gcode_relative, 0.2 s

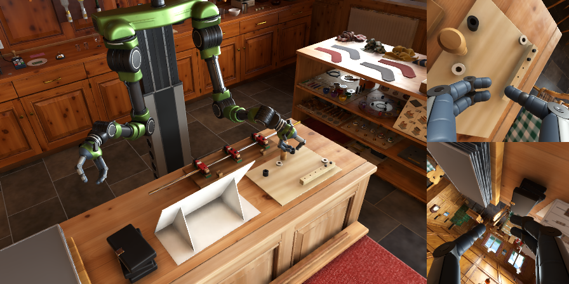R 434 -556 1146, 77 -32 -55, -9 80 -60, 41, tips 0 -30 145, 12 29 147, -12 29 147. L 641 316 1000, 20 34 -92, 83 44 34, 20, tips 0 19 130, 12 -18 131, -12 -18 131. Base. Camera 1503 -664 1967, -69 43 -58, 56 83 -6

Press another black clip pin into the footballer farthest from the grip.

T2 G91 G1 X31.6 Y33.9 Z-21.7 A-5.0 B2.5 C-0.3 S19.7
